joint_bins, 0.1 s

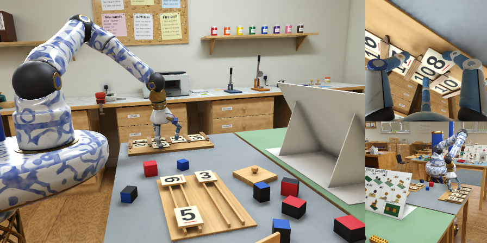R joints -56 57 -56 116 87 47 151, 510 124 800, 20 15 -97, -89 44 -12, 76, tips 0 -46 146, 40 23 146, -40 23 147. Torso joints 521. Base. Camera -24 -777 1118, 56 80 -23, 81 -58 -4

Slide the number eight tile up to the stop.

127 129 129 123 126 128 135 137 128 128 128 128 128 128 128 128 128 128 128 128 128
